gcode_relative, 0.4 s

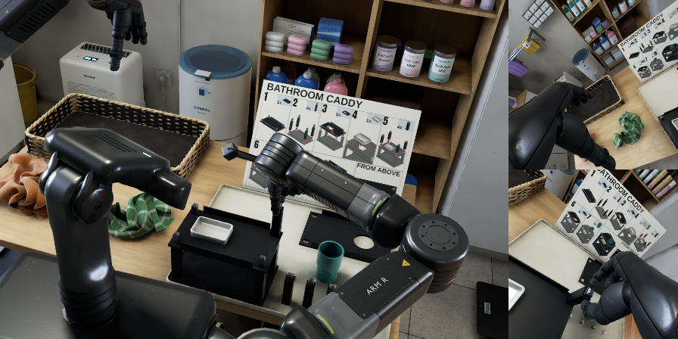R 521 -154 211, 1 0 -100, 100 -9 1, 15, tips 15 25 124, 15 67 126, 7 45 64, -10 42 57, -22 41 52. L 490 153 524, 0 0 -100, -100 0 0, 96, tips 15 12 123, 21 -106 124, 4 -106 125, -13 -107 122, -28 -104 102. Base. Camera -421 -273 996, 79 15 -59, 23 -97 6

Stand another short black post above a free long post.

T1 G91 G1 X-36.1 Y-23.0 Z7.3 A0.2 B0.4 C0.8 S21.4
T1 M100 (thumb) 0.0 0.9 0.0
T1 M100 (index) -0.2 -2.1 -0.1
T1 M100 (middle) 0.0 -0.3 6.3
T1 M100 (ring) 0.1 -0.5 4.8
T1 M100 (little) -0.7 0.2 3.0
T2 G91 G1 X0.0 Y0.6 Z-0.1
